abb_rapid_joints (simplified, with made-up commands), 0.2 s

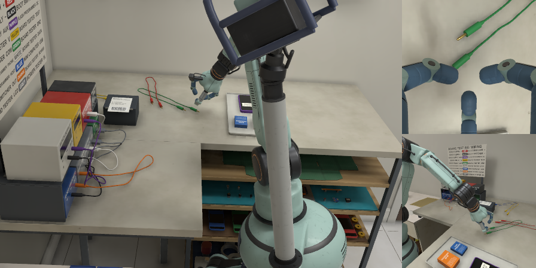R joints 60 9 113 55 36 -17, 341 -406 913, 51 -20 -84, 8 -96 27, 26, tips 0 -21 132, 18 11 133, -18 10 132. Torso joints 114. Base. Camera -117 1117 1683, 24 -83 -51, -95 -31 6
MoveAbsJ [59.8,9.4,112.5,55.4,36.0,-17.2], v10, fine, tool0;
g_MoveTo 26.4;
Set_thumb [0.0,-21.4,132.3];
Set_index [18.2,10.7,132.5];
Set_middle [-18.4,10.5,132.3];
Set_torso [114.4];
Set_base [0.0,0.0,0.0];

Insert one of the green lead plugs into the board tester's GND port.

MoveAbsJ [58.9,11.3,112.0,56.9,34.5,-18.6], v40, fine, tool0;
g_MoveTo 26.3;
Set_thumb [0.0,-21.3,132.3];
Set_index [18.8,10.3,132.4];
Set_middle [-18.7,10.8,132.4];
Set_base [0.1,0.0,0.0];
